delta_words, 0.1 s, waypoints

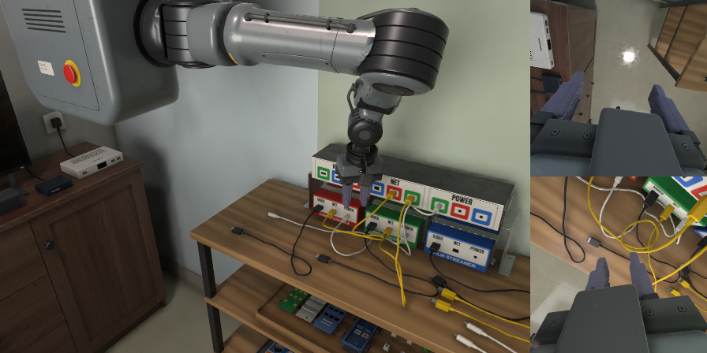R 190 524 864, -2 98 19, 99 0 12, 32. L -416 345 1357, 0 100 0, 80 0 -60, 94. Base. Camera 704, -2 46 89, 100 5 0

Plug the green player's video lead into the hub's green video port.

R left 21 down 31 near 3 tipaway 4 ccw 13 tipleft 1 L right 0 B500500500
